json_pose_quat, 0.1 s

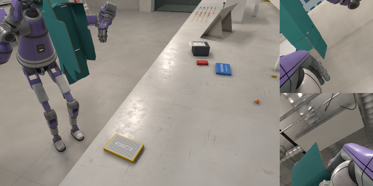R 466 -60 1367, 6 98 18, 39 -19 90, 0, tips 16 40 124, 21 53 126, 4 49 124, -12 44 119. L 369 332 1054, 4 -8 -100, -47 88 -8, 40, tips 15 -19 124, 21 -74 125, 4 -74 125, -12 -75 122. Base. Camera 1526 -380 1479, -62 56 -55, 68 73 -2
{"right": {"position": [0.466, -0.060, 1.367], "rotation": [0.133, -0.152, -0.624, -0.755], "gripper": 0.000, "thumb": [0.016, 0.040, 0.124], "index": [0.021, 0.053, 0.126], "middle": [0.004, 0.049, 0.124], "ring": [-0.012, 0.044, 0.119]}, "left": {"position": [0.369, 0.332, 1.054], "rotation": [0.009, -0.242, 0.969, -0.041], "gripper": 0.040, "thumb": [0.015, -0.019, 0.124], "index": [0.021, -0.074, 0.125], "middle": [0.004, -0.074, 0.125], "ring": [-0.012, -0.075, 0.122]}, "base": [0.000, 0.000, 0.000]}

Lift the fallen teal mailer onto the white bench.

{"right": {"position": [0.468, -0.062, 1.395], "rotation": [0.140, -0.146, -0.625, -0.754], "thumb": [0.013, 0.075, 0.104], "index": [0.018, 0.024, 0.109], "middle": [0.004, 0.043, 0.121], "ring": [-0.010, 0.039, 0.117]}, "left": {"gripper": 0.039}}
